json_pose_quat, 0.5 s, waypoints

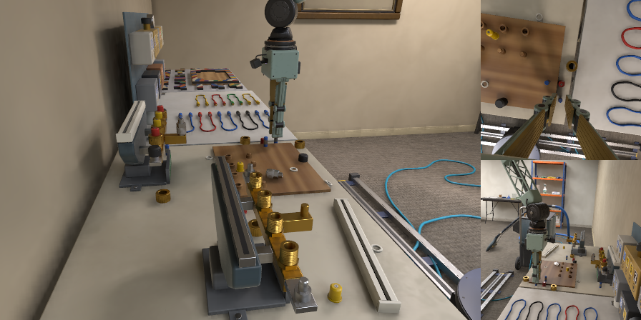R 843 -341 52, 0 0 -100, 1 -100 0, 24. Base. Camera 1117 659 379, -15 -91 -39, -99 16 1
{"arm": {"position": [0.843, -0.341, 0.052], "rotation": [0.000, 1.000, 0.004, -0.001], "gripper": 0.024}, "base": [0.000, 0.000, 0.000]}

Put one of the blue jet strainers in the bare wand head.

{"arm": {"position": [0.843, -0.340, 0.046], "rotation": [0.002, 1.000, 0.004, 0.001]}}
